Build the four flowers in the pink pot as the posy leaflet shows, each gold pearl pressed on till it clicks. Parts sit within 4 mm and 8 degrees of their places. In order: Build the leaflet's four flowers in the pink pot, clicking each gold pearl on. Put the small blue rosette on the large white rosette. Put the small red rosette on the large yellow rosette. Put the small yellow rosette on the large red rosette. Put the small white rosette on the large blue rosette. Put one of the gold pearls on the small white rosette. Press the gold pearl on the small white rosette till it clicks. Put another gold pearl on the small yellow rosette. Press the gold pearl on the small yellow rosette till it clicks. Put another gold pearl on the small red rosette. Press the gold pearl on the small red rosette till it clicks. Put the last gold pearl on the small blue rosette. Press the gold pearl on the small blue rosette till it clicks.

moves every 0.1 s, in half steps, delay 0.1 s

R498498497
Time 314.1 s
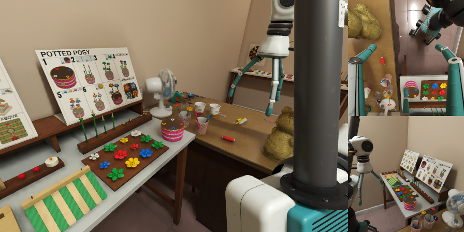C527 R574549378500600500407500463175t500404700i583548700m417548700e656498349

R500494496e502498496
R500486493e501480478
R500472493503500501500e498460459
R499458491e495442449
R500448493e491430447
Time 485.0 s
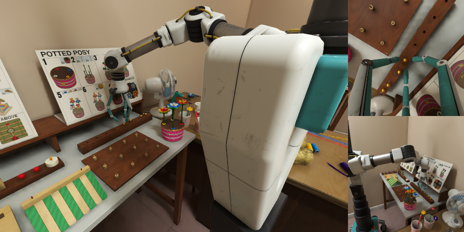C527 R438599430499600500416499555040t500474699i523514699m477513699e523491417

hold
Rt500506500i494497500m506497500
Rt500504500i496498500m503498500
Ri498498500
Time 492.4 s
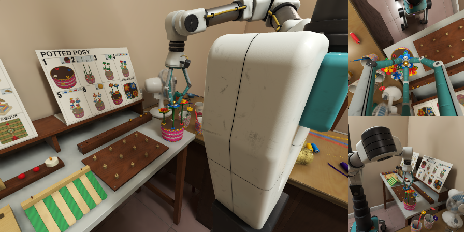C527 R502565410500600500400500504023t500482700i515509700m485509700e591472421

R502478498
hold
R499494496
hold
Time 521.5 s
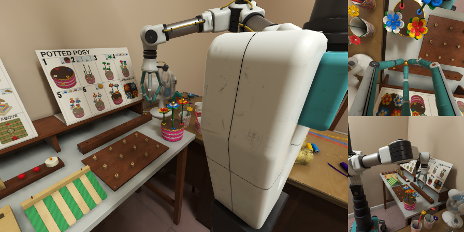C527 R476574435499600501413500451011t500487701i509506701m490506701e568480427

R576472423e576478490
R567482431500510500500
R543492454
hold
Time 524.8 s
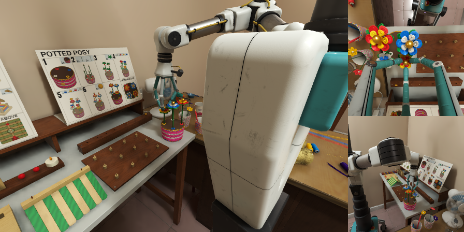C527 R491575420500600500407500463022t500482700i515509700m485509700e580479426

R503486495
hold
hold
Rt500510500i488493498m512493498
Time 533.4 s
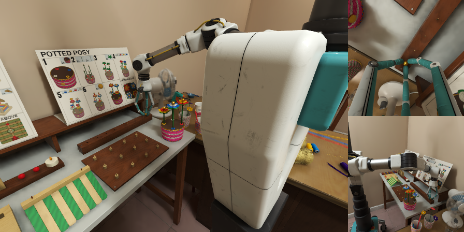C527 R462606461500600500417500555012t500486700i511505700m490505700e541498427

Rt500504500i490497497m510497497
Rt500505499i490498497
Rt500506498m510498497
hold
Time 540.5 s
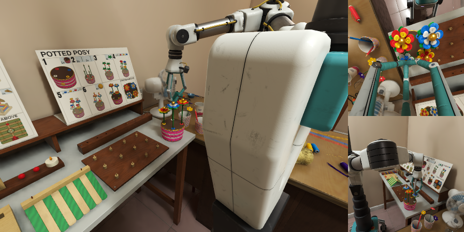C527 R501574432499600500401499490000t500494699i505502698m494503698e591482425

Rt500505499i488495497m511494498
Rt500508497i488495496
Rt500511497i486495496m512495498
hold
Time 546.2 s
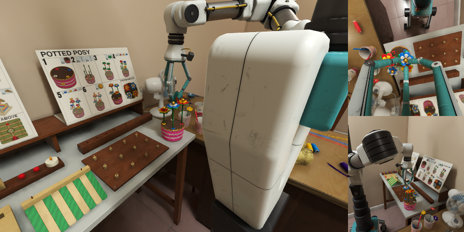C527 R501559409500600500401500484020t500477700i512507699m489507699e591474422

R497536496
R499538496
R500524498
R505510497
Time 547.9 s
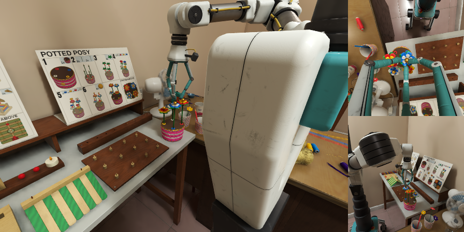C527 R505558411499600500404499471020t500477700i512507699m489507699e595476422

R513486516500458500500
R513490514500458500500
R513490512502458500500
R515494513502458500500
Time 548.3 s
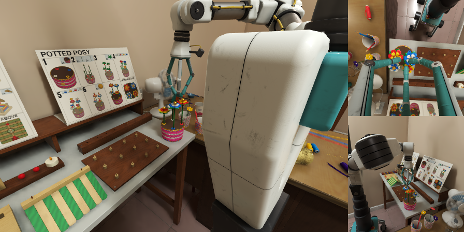C527 R507556414499600500415499448020t500477700i512507699m489507699e598478422

R515496513502458500500
R515496515500458500500
R518498519500460498500e522518499
R518510519500464498500e524518499
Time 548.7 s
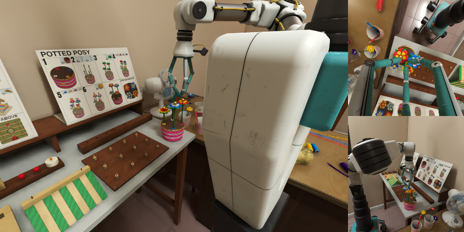C527 R510556417499600500430500428020t500477700i512507699m489507699e601481422

R518520519502470500500
R513518512
R507508505
R502500500500498500500
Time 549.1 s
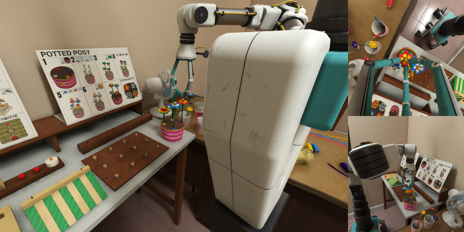C527 R512559420499600500440500420020t500477700i512507699m489507699e604484422

hold
hold
hold
R499518494
R498536490
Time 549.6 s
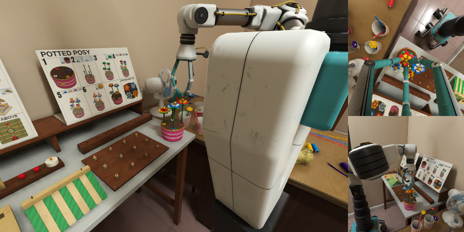C527 R512559420499600500441500420020t500477700i512507699m489507699e604484422

R498538492
R500524498
R502510502
R505502505
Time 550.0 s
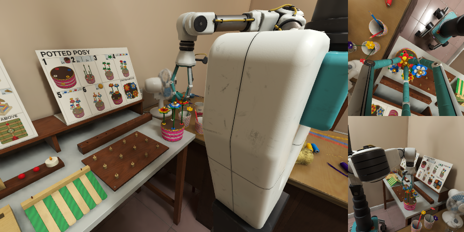C527 R513565420500600500440500420020t500477700i512507699m489507699e604486423

R505498505
R505496505
hold
R502498500
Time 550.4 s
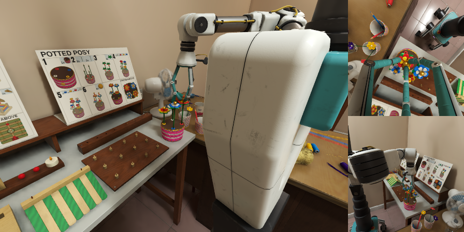C527 R513565421500600500441500420020t500477700i512507699m489507699e605487423

hold
R502498498
hold
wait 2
R499482496t500499500i509505500m491505500
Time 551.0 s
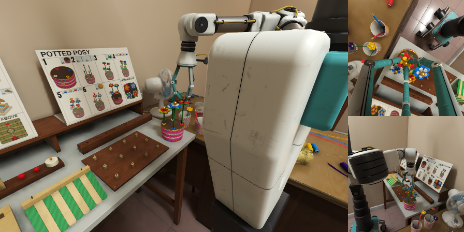C527 R514565421500600500441500420020t500477700i512507699m489507699e605487423

R497464496t500493500i513508500m486508500
R482436492t500492500i514508500m486508500e485470495
R460418484e464450495
R427416472e433438500
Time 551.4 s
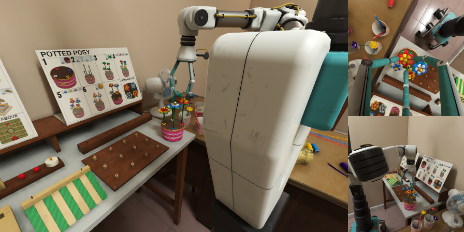C527 R511556421499600500440500420048t500470700i526515700m474515699e603482422

R405430465e409438503
R400460462e403450504
R411486466e415468504
R442500477
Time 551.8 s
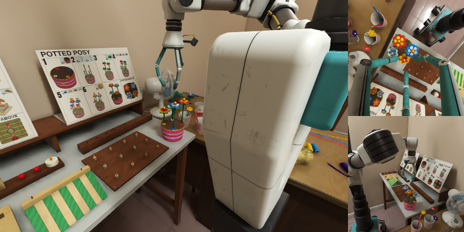C527 R497548416500600500441500420049t500469700i527516700m473516699e590474422

hold
R493498495
hold
hold
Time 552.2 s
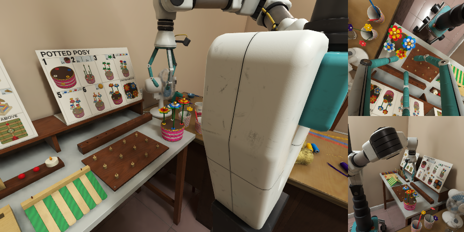C527 R492548414500600500440500420049t500469700i527516700m473516699e583472422

hold
R524492505500488500500
R548486512500478500500
R563490517500470500500
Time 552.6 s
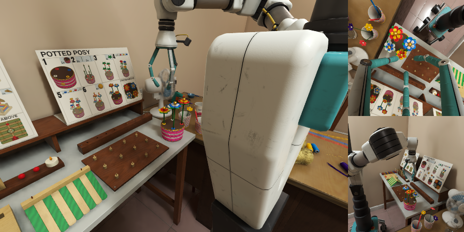C527 R495548415500600500445500416049t500469700i527516700m473516699e586473422

R563498517500464500500
R554510515502462500500
R550516514502460500500e553532497
R552524514502460498500e554534497
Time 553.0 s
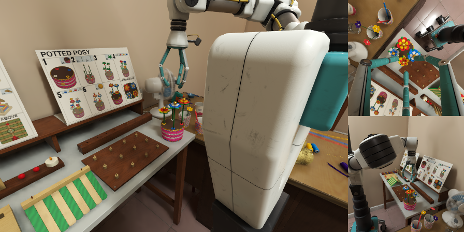C527 R504548418499600500462500408049t500469700i527516700m473516699e595477423

R554534515500462498500e556540496
R546546513500470498500
R532552508500480500500
R517538503502488500500
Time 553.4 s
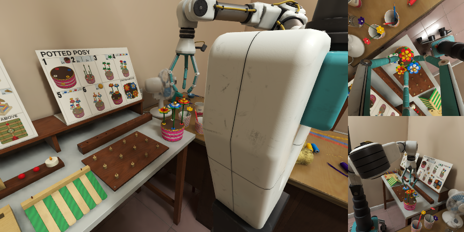C527 R513556421500600500483500401049t500469700i527516700m473516699e604485422

hold
hold
hold
hold
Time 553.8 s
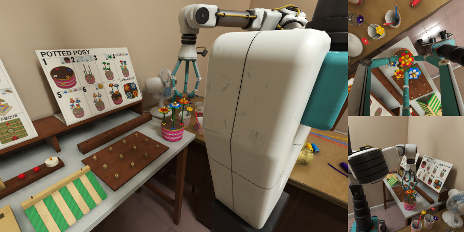C527 R514559422500600500486500401049t500469700i527516700m473516699e605487422

R497486496
R492474493
R476456483
R457446472
R432444459e437450503
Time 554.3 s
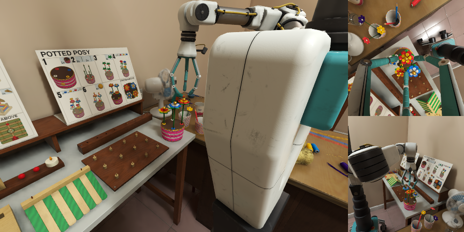C527 R512554420500600501486500401049t500469700i527516700m473516699e602483422

R416454450e421446502
R416474450e421456502
R430494458e433474504
R455504473
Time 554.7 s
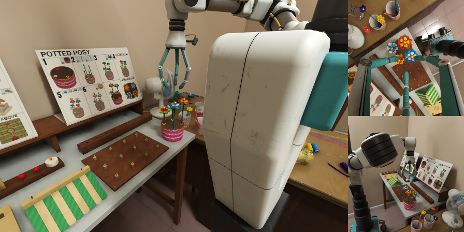C527 R498548413500600501486501401049t500469700i527516700m473516699e587474423

hold
hold
hold
Rt500512500i492495500m510494500
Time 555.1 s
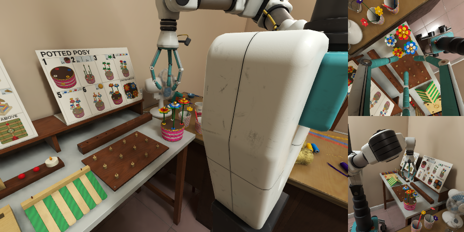C527 R494548411500600501486501401049t500469700i527516700m473516699e585474423

Rt500510500m509494501
Rt500511500m509494501
Rt500508500m508495500
hold
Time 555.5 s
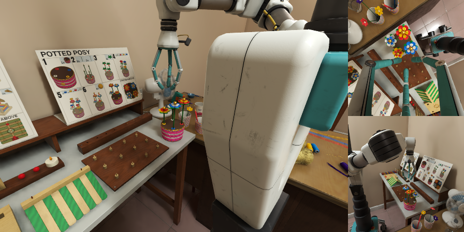C527 R494549411500600500486500401028t500481700i519511699m483510700e585474423

hold
hold
Rm501500500
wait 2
R506498519500514500500
R512498538500526500500
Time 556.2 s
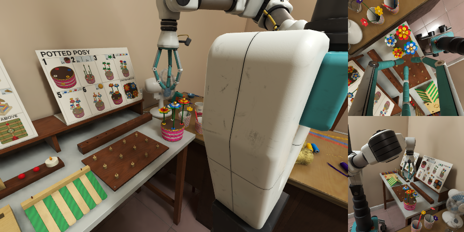C527 R494549411500600500485500401020t500486700i519511699m489507700e585474423

R517504550500538500500
R516512546500540500500
R514518536500542500500
R511518530500542500500e516510501
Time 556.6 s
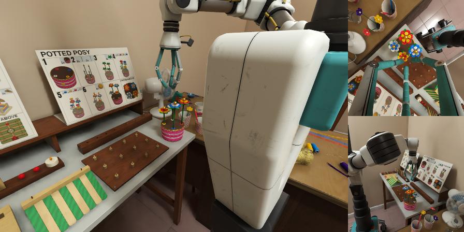C527 R497550419500600500465500406020t500486700i519511699m489507700e589477424

R508518527500542500500e514506499
R507518523500542500500
R506520521502542500500
R508522521502542500500
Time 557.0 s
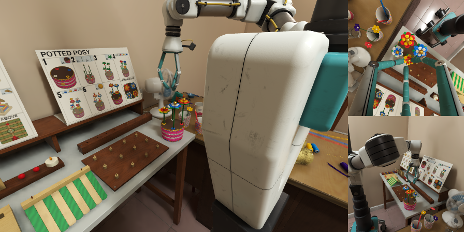C527 R499554424500600500442500418020t500486700i519511699m489507700e590478424

R509524523502542500500
R507528523500544500500
R507538523500544500500
R506546521500542500500e509520506
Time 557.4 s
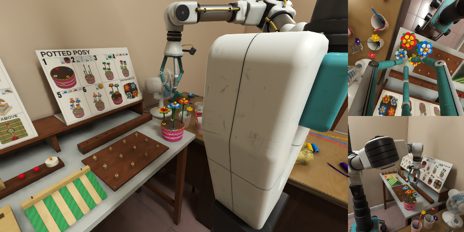C527 R500558429500600500423500436020t500486700i519511699m489507700e591480424

R506556517500534502500e509522506
R504558511500524502500e508522507
R503544505500514500500
hold
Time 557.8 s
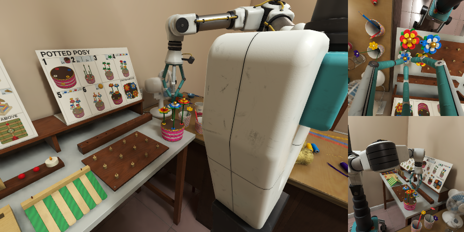C527 R501568432500600500412499452020t500486700i519511699m489507700e592483425

R500504498502502500500
hold
hold
hold
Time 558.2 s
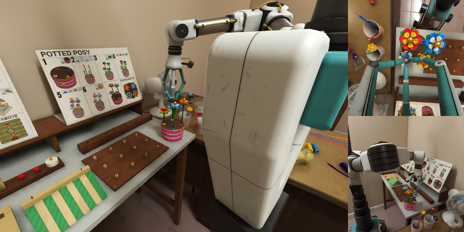C527 R501570432500600500411500454020t500486700i519511699m489507700e592483426

R500518500
R500534502
R502538502
R502524498
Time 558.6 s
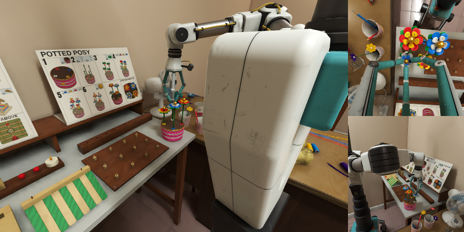C527 R501575433500600500411500453020t500486700i519511699m489507700e591485426

R503510493
R502502489
R502498489
R502498491
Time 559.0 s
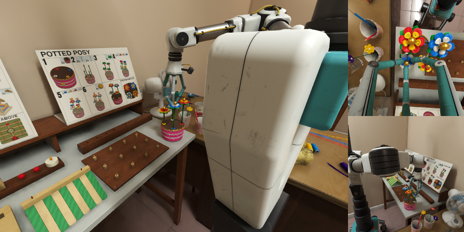C527 R502576432500600500411500454020t500486700i519511699m489507700e592486426

R502496491
hold
hold
hold
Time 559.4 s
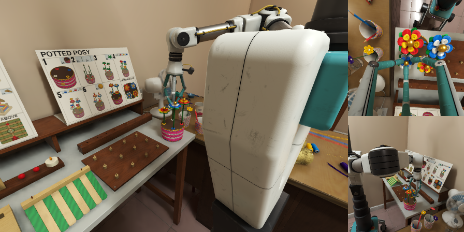C527 R502576431500600500411500453020t500486700i519511699m489507700e592486426

R502486498t500496500i496498500m496502500
R502470498t500490500i501501500m491505500
R499444496t500485500i507504500m487507500e509482492
R497420496t500487500i510506500m488507500e504470489
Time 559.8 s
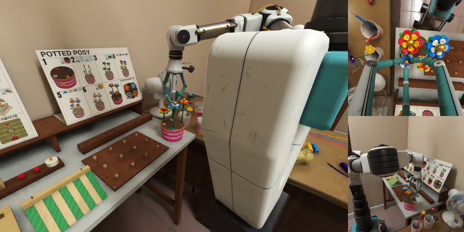C527 R502572431500600500411500453033t500476700i520512700m480511700e593485426

R489398498i507504500e497460486
R484388499e491456486
R477398499
R475418499
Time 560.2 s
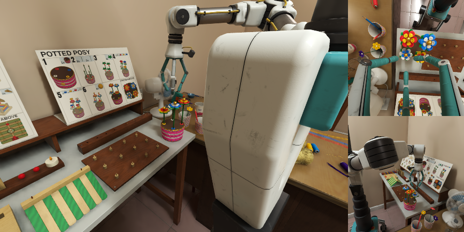C527 R500555432500600500411500453049t500469700i527516700m473516700e591477423

R481448498
hold
hold
hold
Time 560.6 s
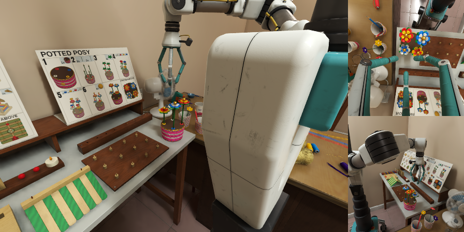C527 R497549432500600500412500453049t500469700i527516700m473516700e589475423

hold
hold
hold
hold
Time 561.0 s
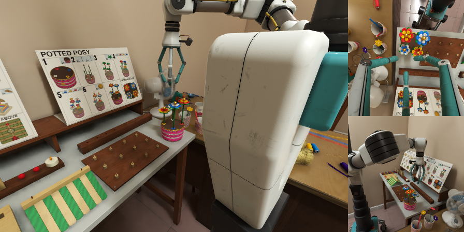C527 R497548432500600500411500453049t500469700i527516700m473516700e589475423

hold
hold
hold
hold
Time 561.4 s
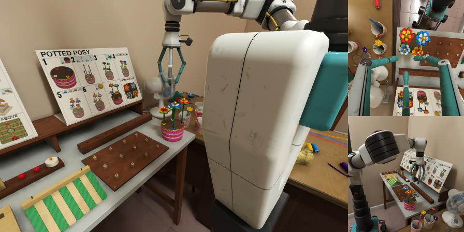C527 R497549432500600500411500453049t500469700i527516700m473516700e589475423

done
